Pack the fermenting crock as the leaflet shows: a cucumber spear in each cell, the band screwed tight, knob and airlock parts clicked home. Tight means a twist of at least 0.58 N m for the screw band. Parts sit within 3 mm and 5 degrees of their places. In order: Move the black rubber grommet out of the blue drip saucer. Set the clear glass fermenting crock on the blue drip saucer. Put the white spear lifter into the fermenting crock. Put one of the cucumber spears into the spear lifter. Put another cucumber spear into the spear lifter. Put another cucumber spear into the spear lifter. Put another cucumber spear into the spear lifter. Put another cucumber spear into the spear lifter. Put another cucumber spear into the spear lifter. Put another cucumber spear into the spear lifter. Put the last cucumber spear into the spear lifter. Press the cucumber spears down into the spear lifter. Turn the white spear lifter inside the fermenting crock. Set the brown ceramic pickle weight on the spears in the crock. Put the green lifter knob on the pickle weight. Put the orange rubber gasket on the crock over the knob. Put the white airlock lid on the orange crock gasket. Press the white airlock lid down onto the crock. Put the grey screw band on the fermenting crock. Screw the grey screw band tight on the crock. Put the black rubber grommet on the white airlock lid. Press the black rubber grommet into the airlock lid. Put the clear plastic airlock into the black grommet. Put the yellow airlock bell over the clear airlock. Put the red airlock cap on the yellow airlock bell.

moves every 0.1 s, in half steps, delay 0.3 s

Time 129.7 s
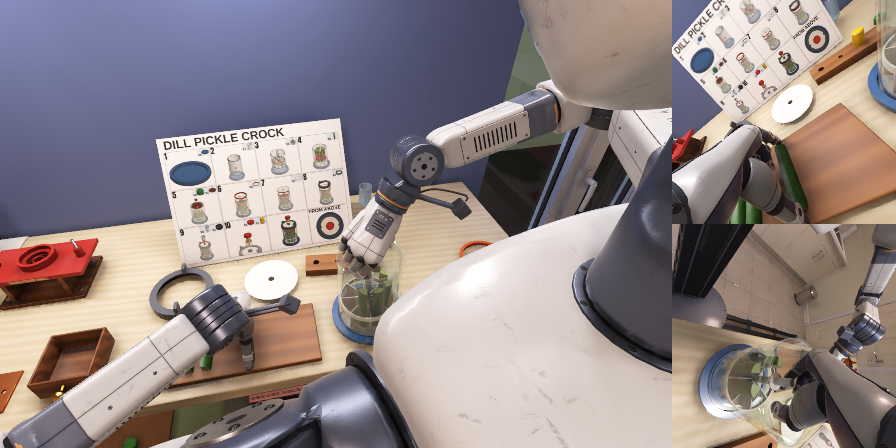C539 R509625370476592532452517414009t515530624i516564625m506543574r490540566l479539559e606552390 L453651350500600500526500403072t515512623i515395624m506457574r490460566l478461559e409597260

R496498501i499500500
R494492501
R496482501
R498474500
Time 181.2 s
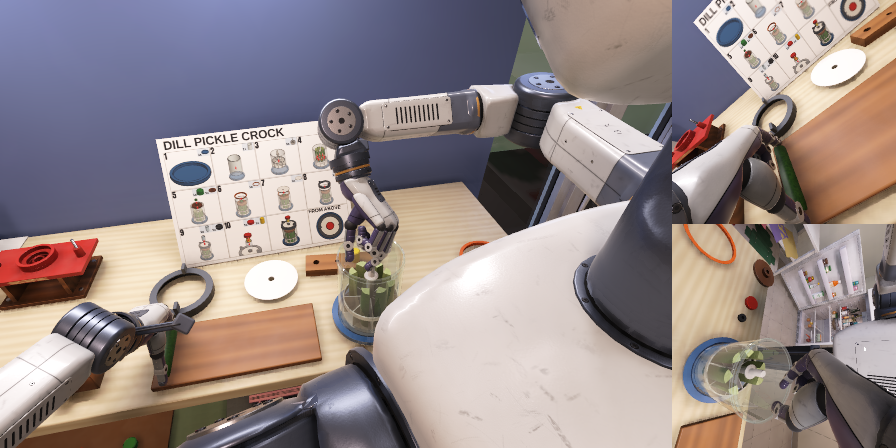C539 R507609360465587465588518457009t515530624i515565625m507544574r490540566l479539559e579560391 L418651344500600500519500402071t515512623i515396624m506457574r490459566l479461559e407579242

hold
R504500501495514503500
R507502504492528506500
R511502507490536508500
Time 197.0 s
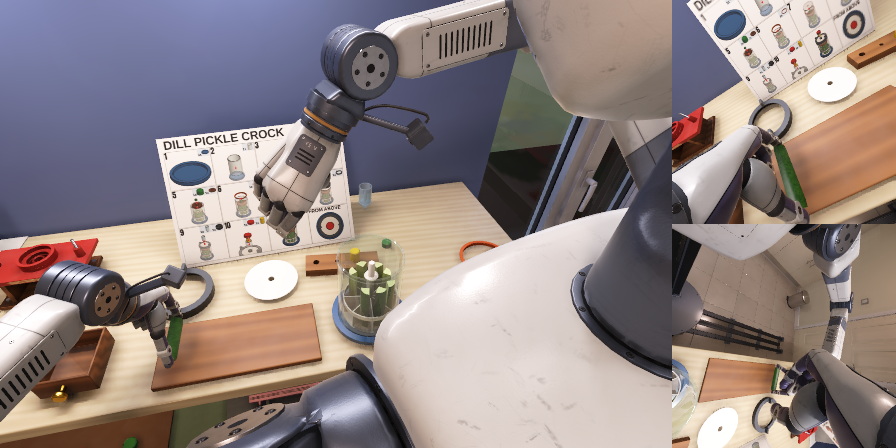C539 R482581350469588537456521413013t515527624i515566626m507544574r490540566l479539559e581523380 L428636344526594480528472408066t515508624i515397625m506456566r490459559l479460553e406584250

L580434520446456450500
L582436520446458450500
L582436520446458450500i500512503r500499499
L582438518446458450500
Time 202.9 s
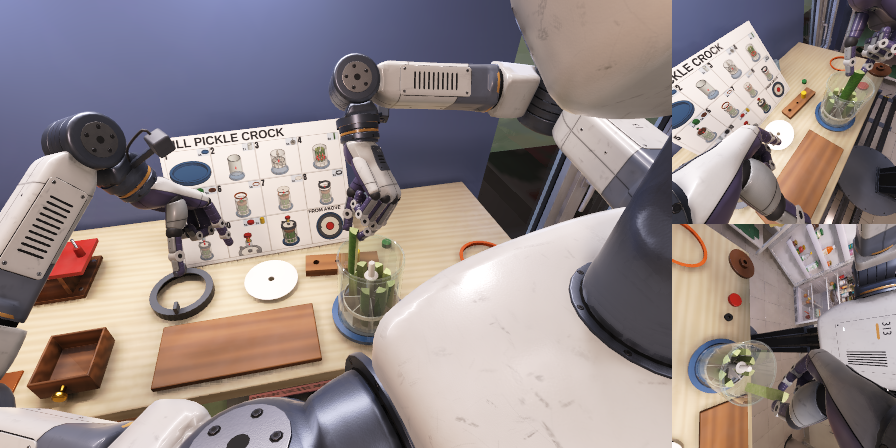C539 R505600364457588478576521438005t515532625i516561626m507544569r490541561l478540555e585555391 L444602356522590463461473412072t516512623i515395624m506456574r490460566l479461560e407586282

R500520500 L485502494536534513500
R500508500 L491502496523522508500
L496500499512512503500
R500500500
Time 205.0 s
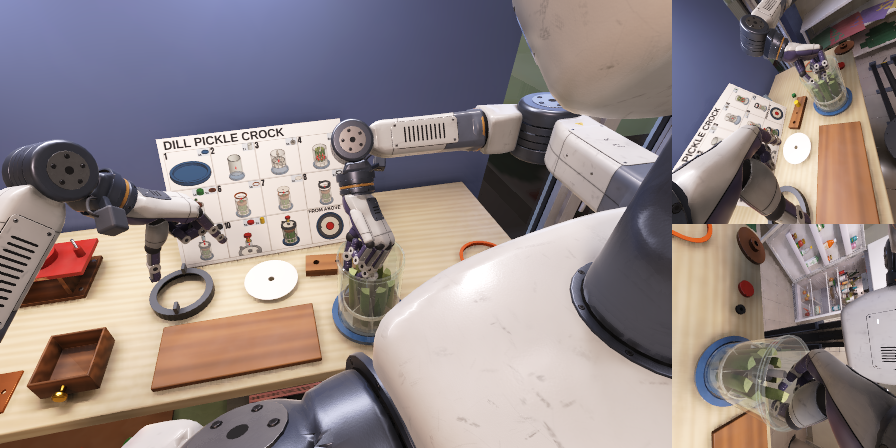C539 R505622364458588476574518435006t516532624i516561626m507544570r490541563l478540557e584568392 L438603356500600500430500428072t516512623i515395624m506456574r490460566l479461560e406588268

R500516500
R500512500
hold
hold
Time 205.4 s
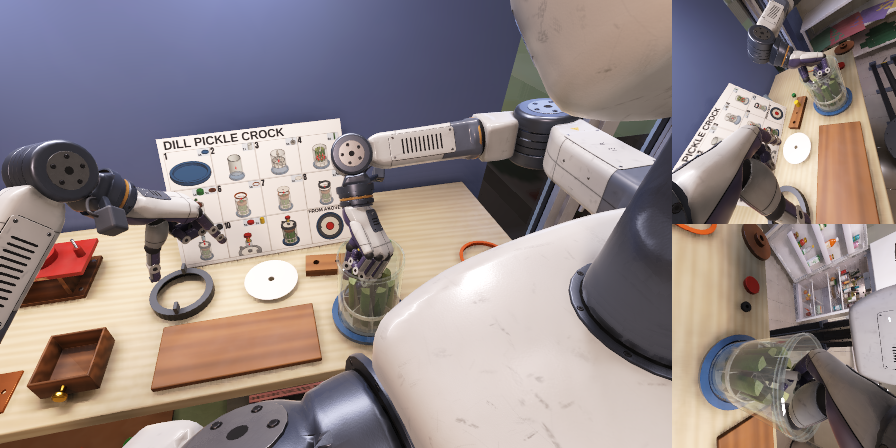C539 R505627364458588476574518435006t516532624i515561626m507544570r490541563l478540557e584570392 L438603356500600500430500428072t516512623i515395624m506456574r490460566l479461560e406588268

hold
Rt499502500
Rt500501500i500499500
Rt500499500i500501500
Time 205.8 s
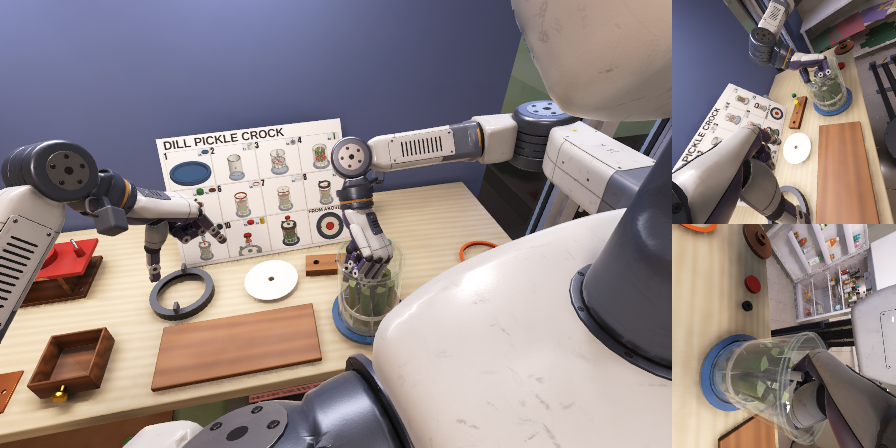C539 R505628364458588477574518435006t516532624i515561626m507544571r490541563l478540557e584571392 L438603356500600501430500428072t516512623i515395624m506456574r490460566l479461560e406588268

Rt501498500i500503500
Ri500502500
hold
hold
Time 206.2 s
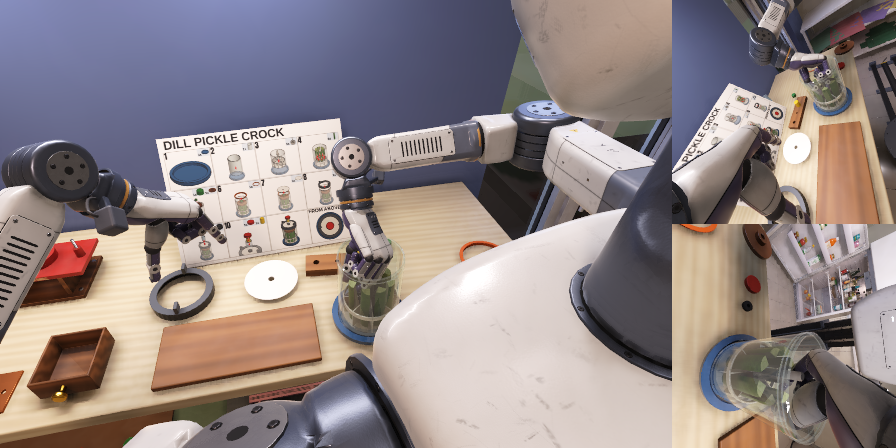C539 R505628364458588477574518435007t515531625i515562626m507544571r490541563l478540557e584571392 L438603356500600500430500428072t516512623i515395624m506456574r490460566l479461560e406588268

R502488500
R502472500
R500442500i500501500
R500424500498504500500m500500502r500500502l500500502e505460503
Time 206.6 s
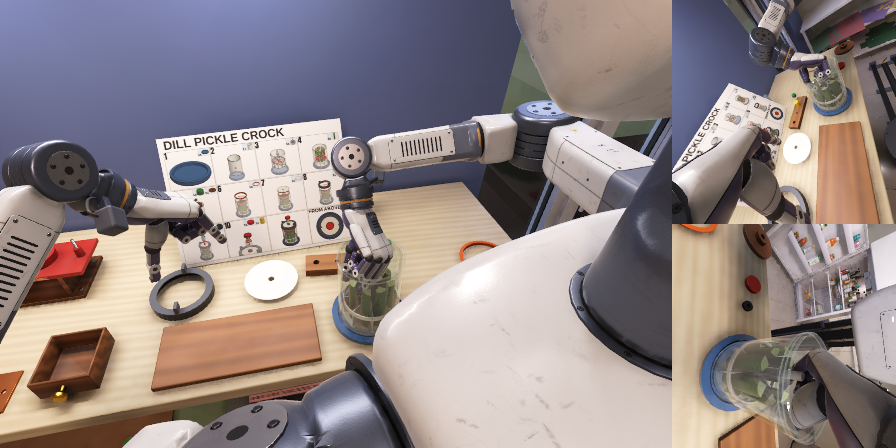C539 R505628364458588476574518435009t516530625i515564626m507544571r490541563l478540557e584571392 L438603356500600500430500428072t516512623i515395624m506456574r490460566l479461560e406588268

R501428496489526502500t499500500i500500499e528472503
R502452492479552501500r500500502e555494503
R504474493475562502500m499500502r500500502l501500501e564512501
R505486495475556502500e562514499
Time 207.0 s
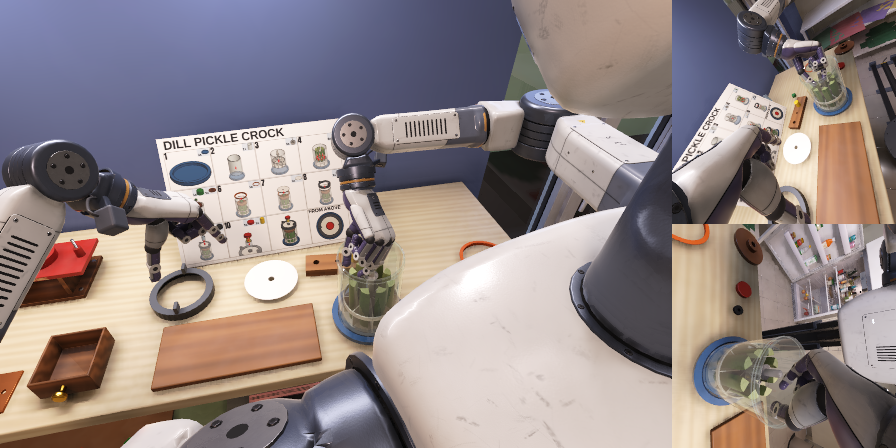C539 R505617364458588477572517433010t516530625i515564626m507544572r490541564l478540558e584567392 L438603356500600500430500428072t516512623i515395624m506456574r490460566l479461560e406588268

R503492497481542502500r500499501e548516497 L500500500
R501496496487528501500e532514497
hold
R500500498498504501500
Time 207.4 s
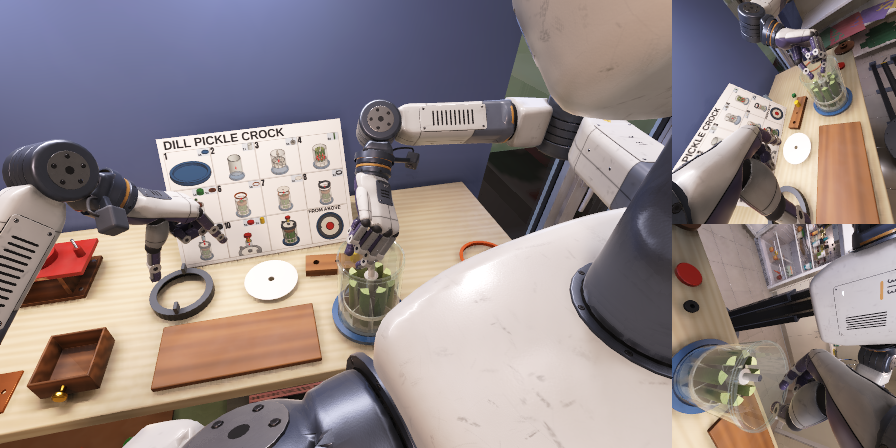C539 R506611363449584481542505409009t515529625i516564625m506544574r490541566l479539559e595567392 L438603356500600500430500428072t516512623i515395624m506456574r490460566l479461560e406588268

R500500500
hold
hold
hold
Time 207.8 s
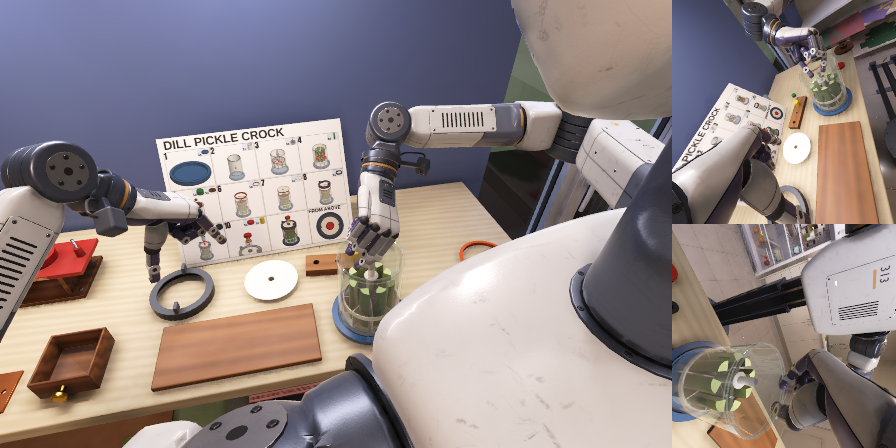C539 R505611362447583483534502406009t515529625i516564625m506544574r490540566l479539559e600568392 L438603356500600500430500428072t516512623i515395624m506456574r490460566l479461560e406588268

hold
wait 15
R500506500t500506500i500497501
R500514502
R500526502t500506499i500496500
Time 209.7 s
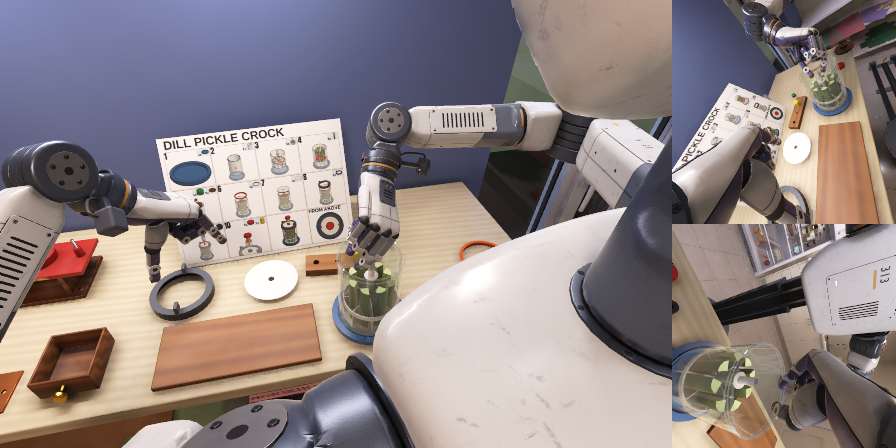C539 R505611362447583483534502406009t515529625i516564625m506544574r490540566l479539559e600569392 L438603356500600500430500428072t516512623i515395624m506456574r490460566l479461560e406588268

R499536504t500506500i501494500
R500542502t500505500i501494500e496518499
R500542502t500504500i501494500e498510500
R500532500t500505500i500494500e498508500
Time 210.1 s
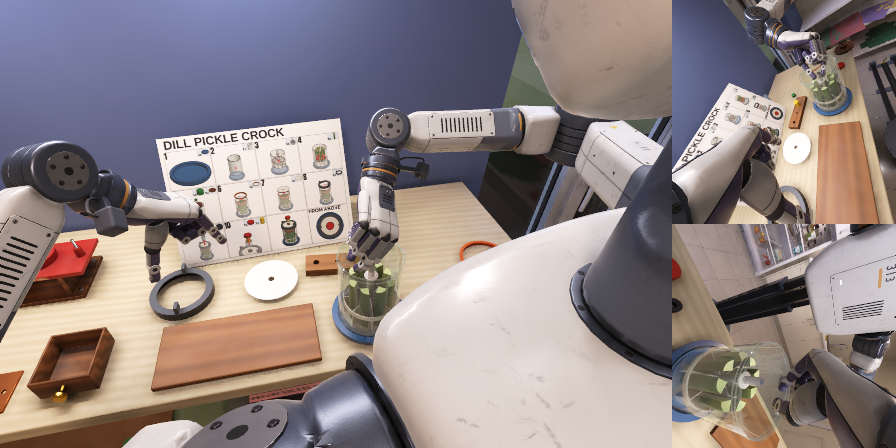C539 R505614363447583483534502406002t515536624i516560626m506544574r490540566l479539559e600570392 L438603356500600500430500428072t516512623i515395624m506456574r490460566l479461560e406588268

R500522500t500504499i500495499e498508500
Rt500509497i501491497m500500498r500501498l500500499e498506500
Rt501513495i502487495m500500497r500500497l500500497
Rr500500497
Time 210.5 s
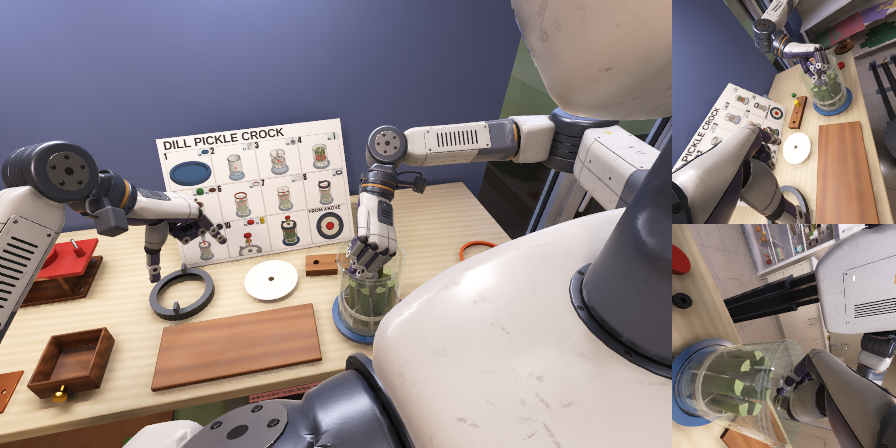C539 R505622363447583482534502406000t515541625i516554626m506544574r490540566l479539559e599573391 L438603356500600500430500428072t516512623i515395624m506456574r490460566l479461560e406588268

Rm500500497r500500497
Rm501500497r500500497l501501498
Rm501500497r500500497l501501498
Rm500500497r500500497l501501498
Rm500500497r500501497l500500498
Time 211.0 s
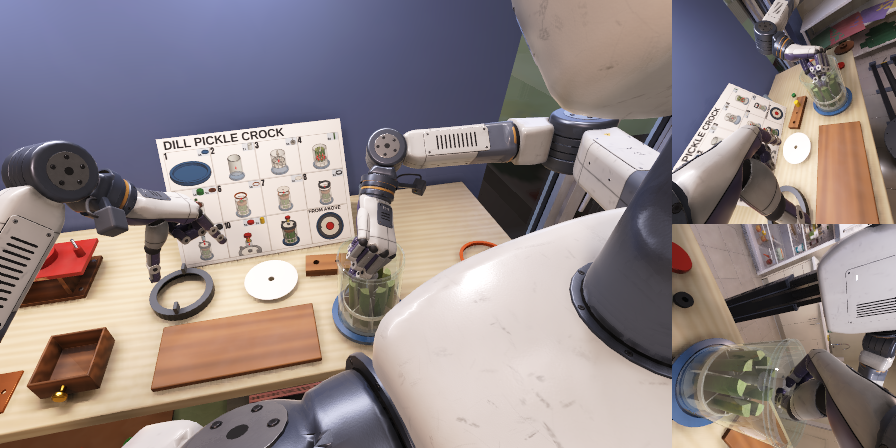C539 R505622363447583483534502406000t515542624i516552625m506544570r490540562l479540556e599574391 L438603356500600500430500428072t516512623i515395624m506456574r490460566l479461560e406588268

Rm500500497l500500498
Rm500500497r500501498l500500498
Rm500500497r500501498l500501498
Rm500501498
Rr499501499
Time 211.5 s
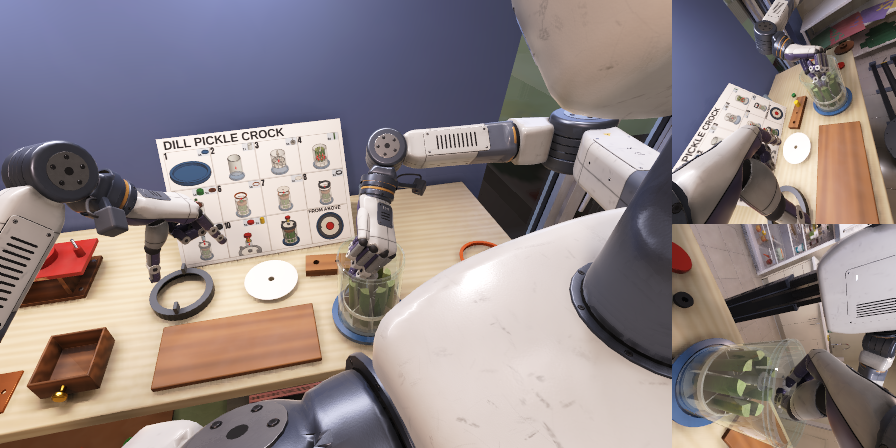C539 R505622363447583483534502406000t515542624i516552625m506544566r490541558l479541553e599574391 L438603356500600500430500428072t516512623i515395624m506456574r490460566l479461560e406588268

Rr499501499
Rr499501499
Rr500501499
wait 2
R500504500
R502510499500502500500
R502514499
R500514500
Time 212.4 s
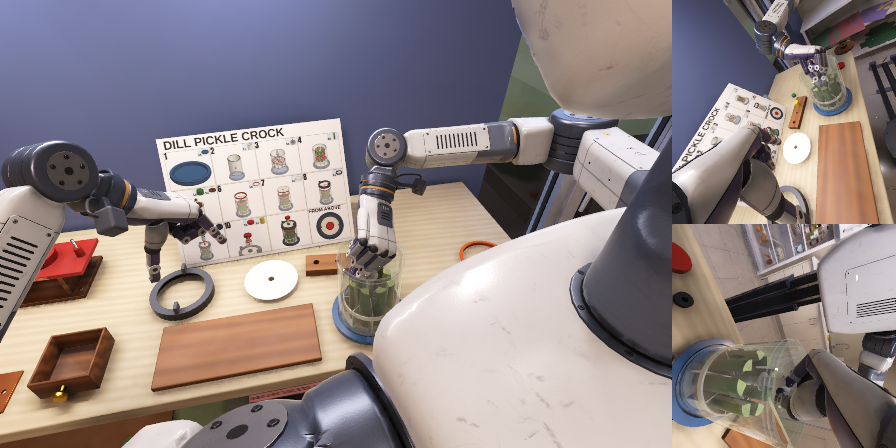C539 R505622363447583483534502406000t515542624i516552625m507545563r490543556l478542551e599574391 L438603356500600500430500428072t516512623i515395624m506456574r490460566l479461560e406588268

R500510500
R500504500
hold
hold
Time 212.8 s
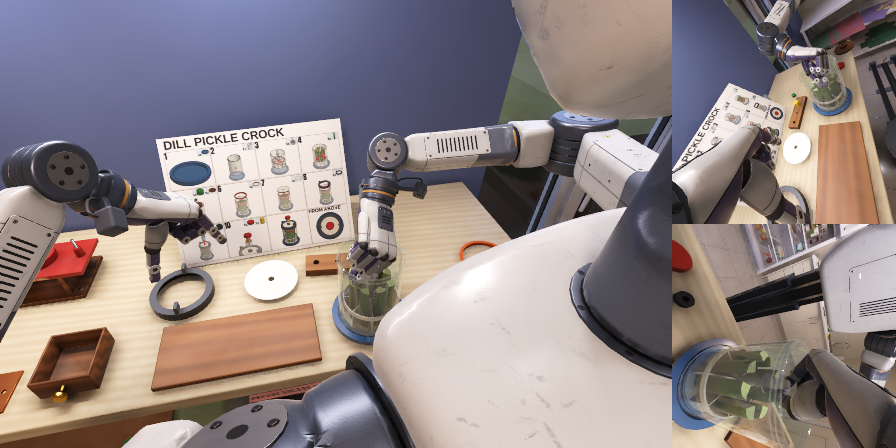C539 R505624363446583483533502406000t515542624i516552625m507545563r490543556l478542551e600575391 L438603356500600500430500428072t516512623i515395624m506456574r490460566l479461560e406588268

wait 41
R500504500
hold
hold
hold
hold
R504506501500500502500
R507506504499500506500
R509506504498498508500
R507506504499496506500
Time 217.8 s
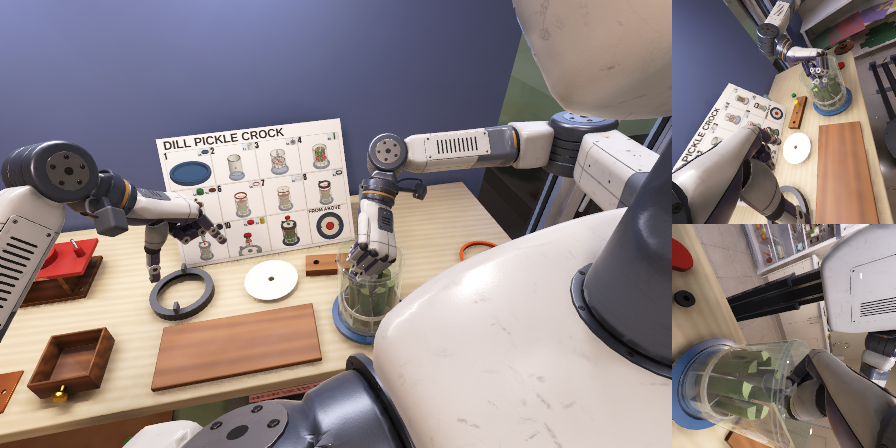C539 R505625363446583483533502406000t515542624i517552625m507545563r490543556l478542551e600575391 L438603356500600500430500428072t516512623i515395624m506456574r490460566l479461560e406588268

R503504505497484503500
R501504504498474501500
R498504501500478498500
R496504499503490497500
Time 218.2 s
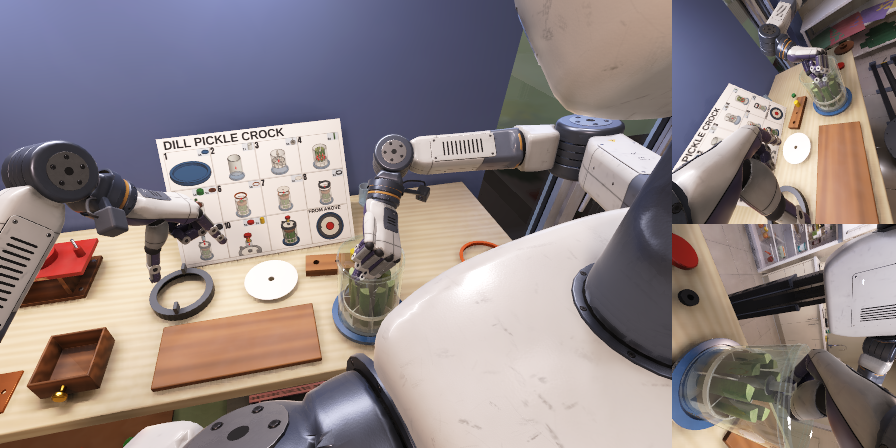C539 R507625363443580479537502407000t515542624i516552625m507545563r490543556l478542551e602577391 L438603355500600501430500428072t516512623i515395624m506456574r490460566l479461560e406588268

R492504498504498493500
R491504496504500491500
R492500498504500493500
R496494499e493482502
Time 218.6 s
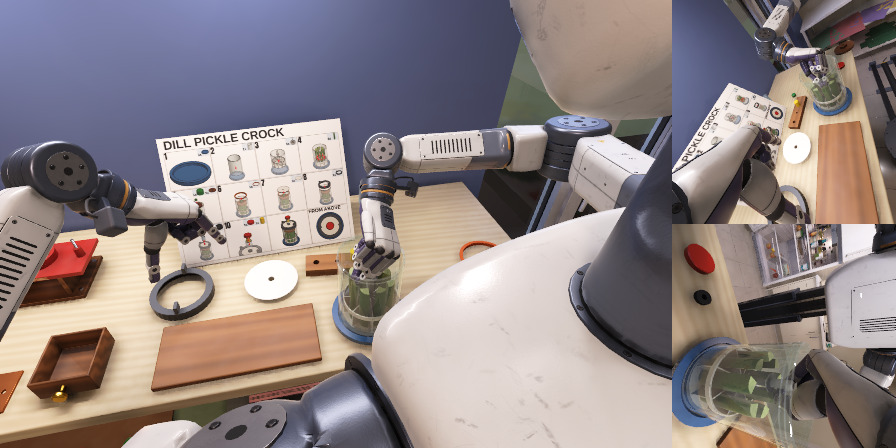C539 R507625363446580474545502411000t515542624i516552625m507545563r490543556l478542551e598577391 L438603356500600500430500428072t516512623i515395624m506456574r490460566l479461560e406588268

R498484500e500482502
R500476498
R500482500
hold
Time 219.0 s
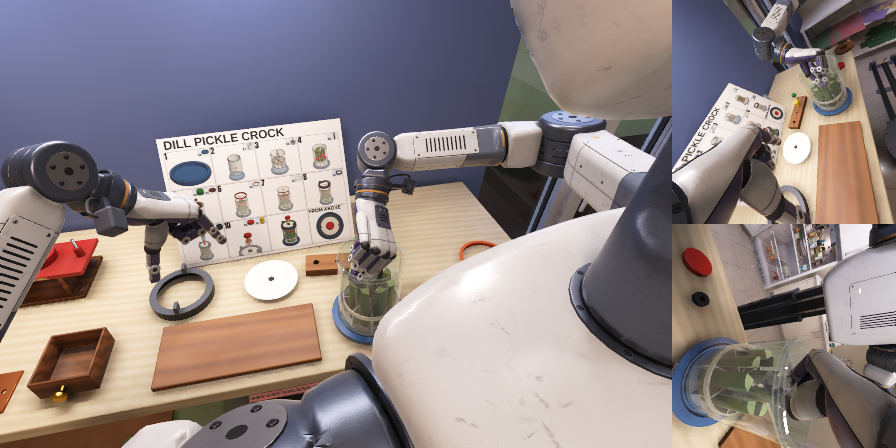C539 R506624363449583476546502411000t515542624i516552625m507545563r490543556l478542551e595575392 L438603356500600500430500428072t516512623i515395624m506456574r490460566l479461560e406588268

hold
hold
hold
hold
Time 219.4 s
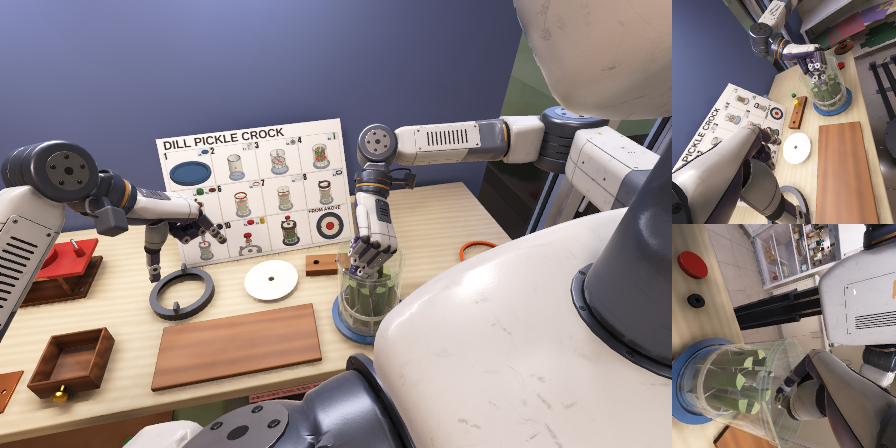C539 R506621363449583476546502411000t515542624i516552625m507545563r490543556l478542551e595573392 L438603356500600501430500428072t516512623i515395624m506456574r490460566l479461560e406588268

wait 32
R500500502500520498500
R497500505500542498500
R497500512500562498500e561492494
R499500514500572498500e568486492
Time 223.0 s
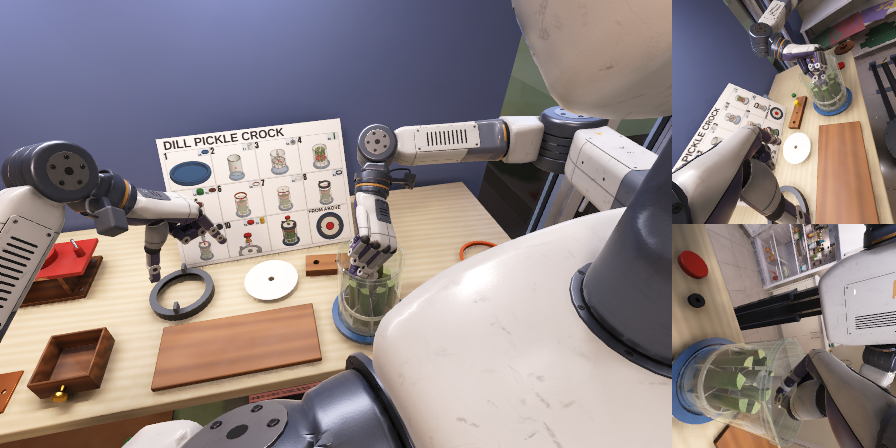C539 R505621363449583476545502411000t515542624i516552625m507545563r490543556l478542551e595573392 L438603356500600500430500428072t516512623i515395624m506456574r490460566l479461560e406588268

R501500515500578498500e566480490
R501502513500578498500e563472489
R501500513500570498500e546464491
R502502509498558500500e529466493
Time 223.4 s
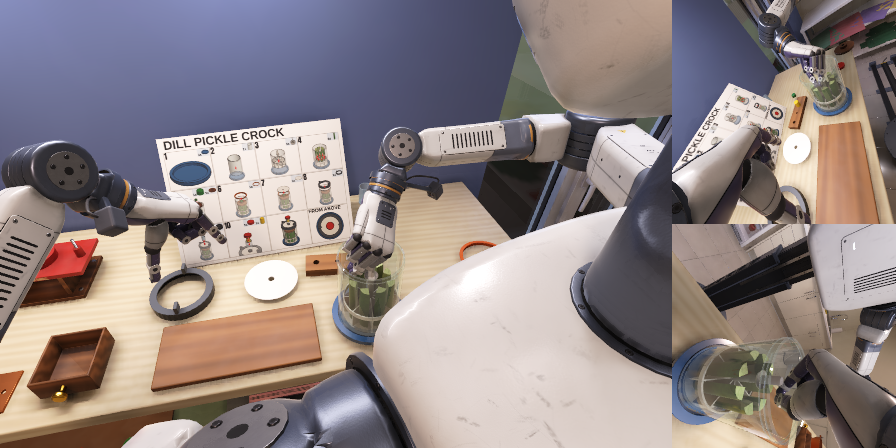C539 R505621366446584500504502400000t515542624i517552625m507545563r490543556l478542551e605572391 L438603356500600501430500428072t516512623i515395624m506456574r490460566l479461560e406588268

R501508506498534500500e517480496
R501514502500514500500
R501516502
R500512500
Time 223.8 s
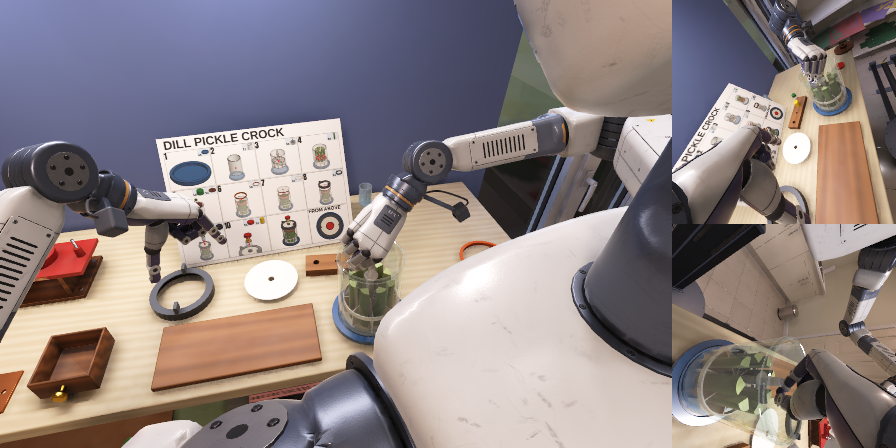C539 R505622369452585522461502408000t515542624i517552625m507545563r490543556l478542551e614566389 L438603356500600500430500428072t516512623i515395624m506456574r490460566l479461560e406588268

R500508500
R500506500
R504506499499500504500
R506506499501500506500
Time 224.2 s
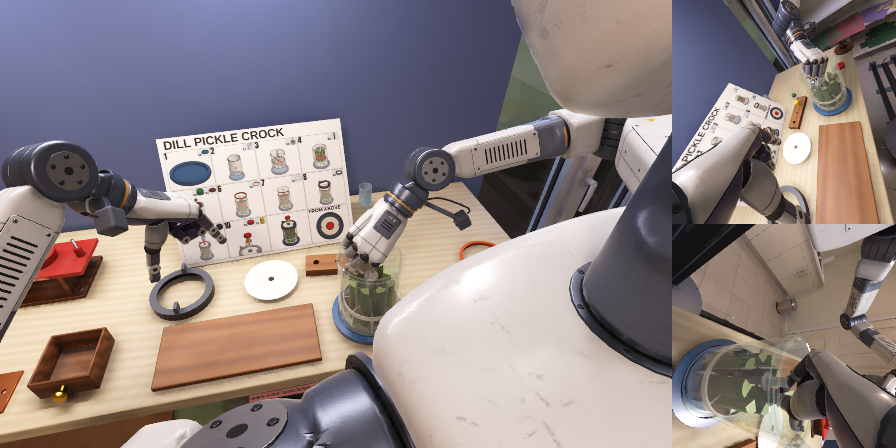C539 R505624369453585524458502409000t515542624i517552625m507545563r490543556l478542551e615566389 L438603356500600500430500428072t516512623i515395624m506456574r490460566l479461560e406588268

R508506500501496506500
R508504500501492504500
R506504501501484502500
R503504503500478500500
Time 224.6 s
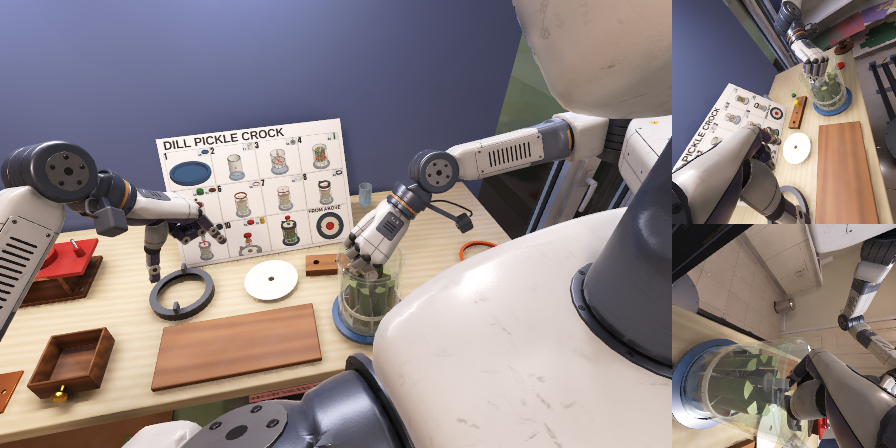C539 R506625369450583524458501409000t515542624i516552625m507545563r490543556l478542551e616567388 L438603356500600501430500428072t516512623i515395624m506456574r490460566l479461560e406588268

R501504502500476500500
R501504502500476500500
R501504502500474500500
R501504502500476500500
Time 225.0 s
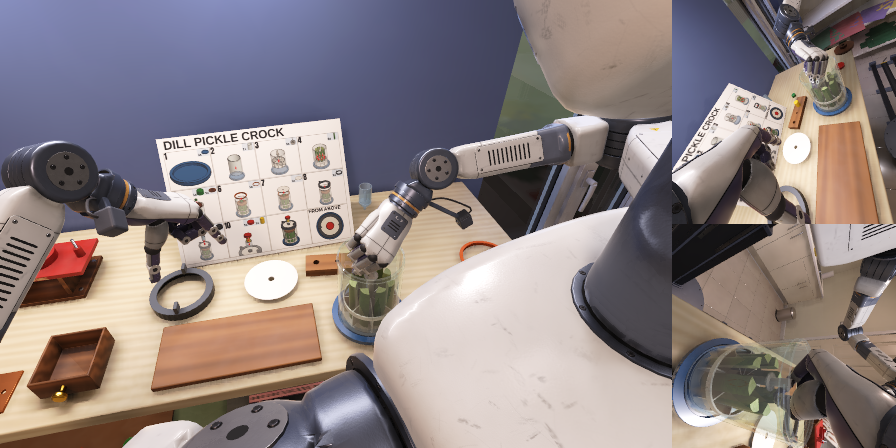C539 R507624369446582519468501405000t515542624i517552625m507545563r490543556l478542551e618570388 L438603356500600501430500428072t516512623i515395624m506456574r490460566l479461560e406588268

R500504502499484498500e484502504
R498504501501492496500
R493504502502498492500
R491504502500500490500
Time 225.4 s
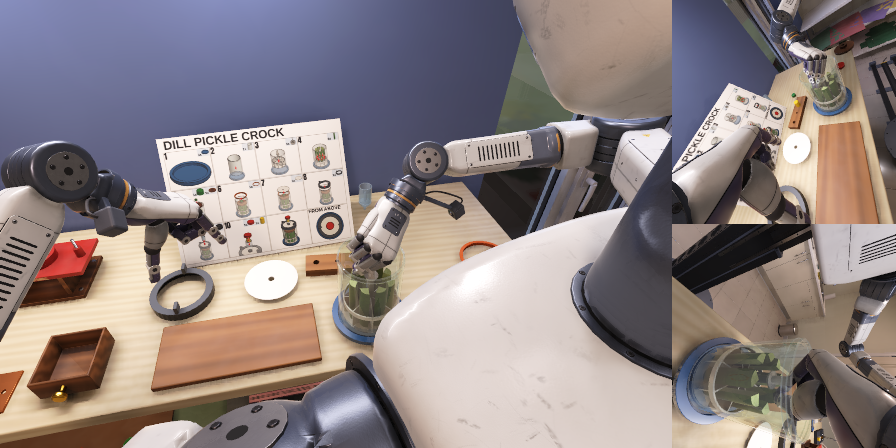C539 R507625369443582510483501401000t515542624i516552625m507545563r490543556l478542551e616573388 L438603355500600501430500428072t516512623i515395624m506456574r490460566l479461560e406588268

R494504501
hold
hold
R500504500
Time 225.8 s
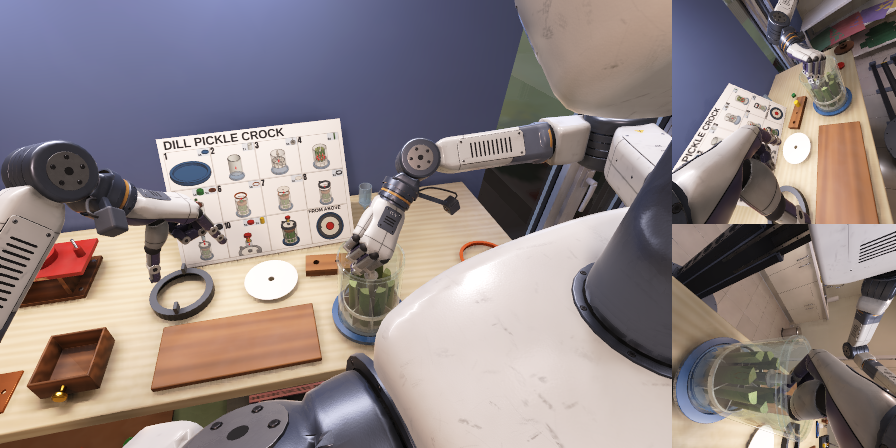C539 R506624369447584510485502401000t515542624i517552625m507545563r490543556l478542551e612571389 L438603355500600501430500428072t516512623i515395624m506456574r490460566l479461560e406588268

hold
R499504498502498499500
R499504496506498499500
R500504492506500499500
R500504492506504499500
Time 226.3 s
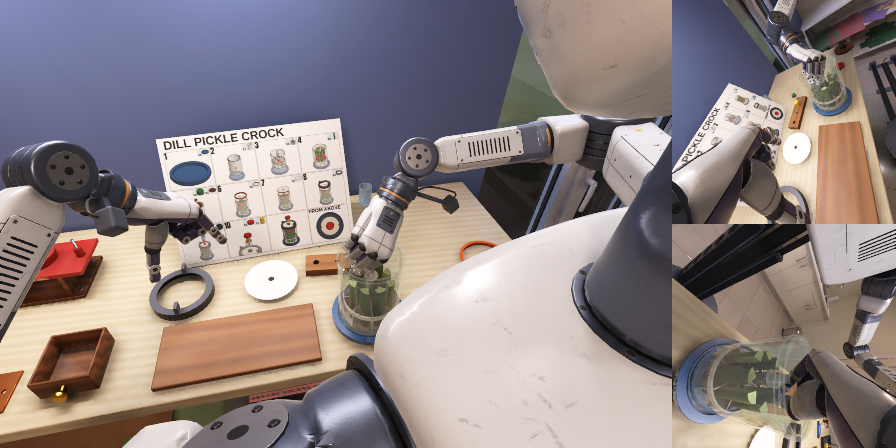C539 R506624369447585510485502401000t515542624i517552625m507545563r490543556l478542551e611571390 L438603356500600501430500428072t516512623i515395624m506456574r490460566l479461560e406588268

R500504492504512499500
R499504496502524499500
R501504496500532498500e511474498
R501504496500536498500
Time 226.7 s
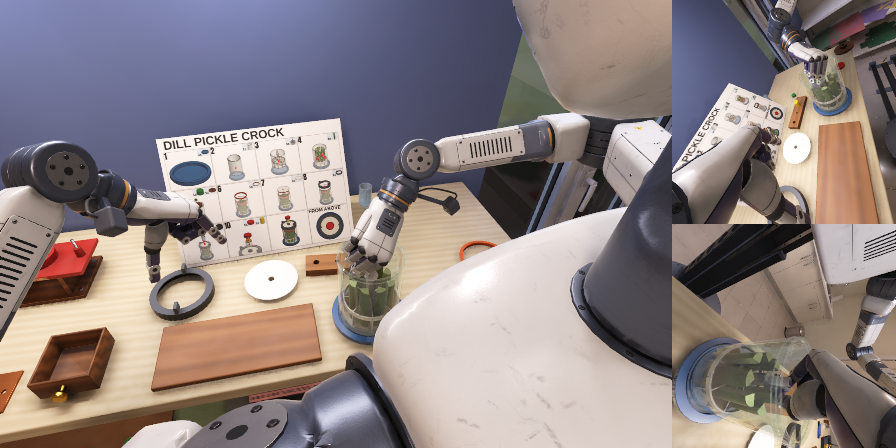C539 R505624368448584513484505401000t515542624i517552625m507545563r490543556l478542551e611570390 L438603356500600501430500428072t516512623i515395624m506456574r490460566l479461560e406588268

R501504496500530500500
hold
R501504504496504501500
R504504509491500502500
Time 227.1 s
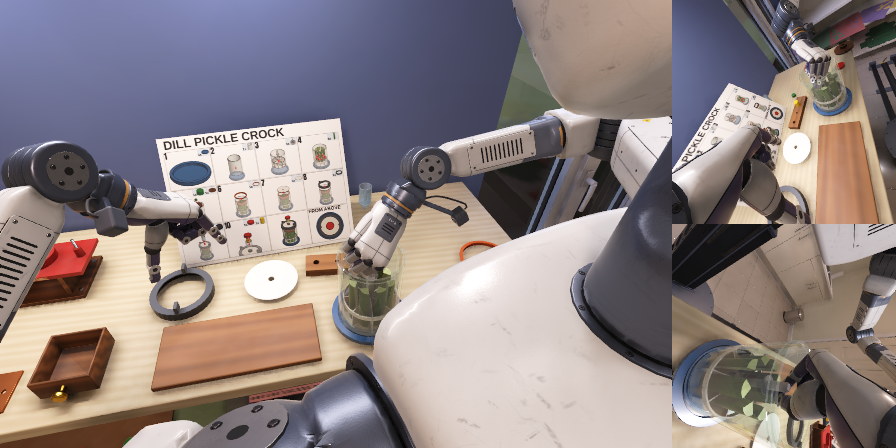C539 R505624367452584524465507406000t515542624i517552625m507545563r490543556l478542551e613565389 L438603356500600500430500428072t516512623i515395624m506456574r490460566l479461560e406588268

R503504513489500502500
R503504511489500502500
R502504511492500500500
R501504506494502501500
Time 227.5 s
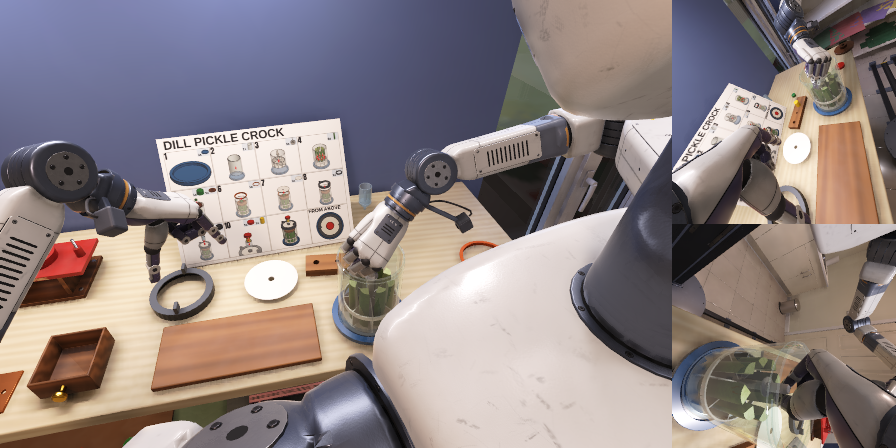C539 R506624368453584525459504409000t515542624i517552625m507545563r490543556l478542551e615565389 L438603356500600501430500428072t516512623i515395624m506456574r490460566l479461560e406588268

R499502506496508499500
R497502503498516500500
R498504500498520500500e500480500
R499504498500522500500
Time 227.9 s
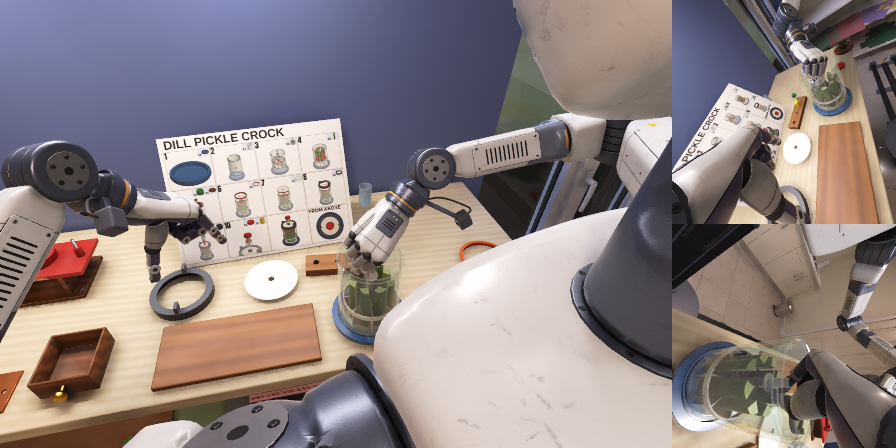C539 R506624369452585520458498409000t515542624i517552625m507545563r490543556l478542551e616568388 L438603356500600501430500428072t516512623i515395624m506456574r490460566l479461560e406588268

R499504498500518500500
R499504498502510499500
R499504498505504497500
R498504493507500498500
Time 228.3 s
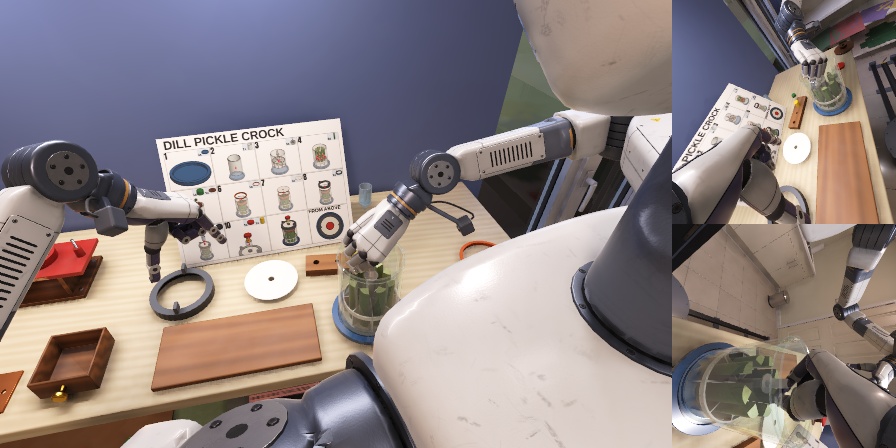C539 R506624370454585525448497415000t515542624i517552625m507545563r490543556l478542551e617565388 L438603356500600500430500428072t516512623i515395624m506456574r490460566l479461560e406588268

R498502491507500498500
R499496496
R500486500
R500476500e500482498
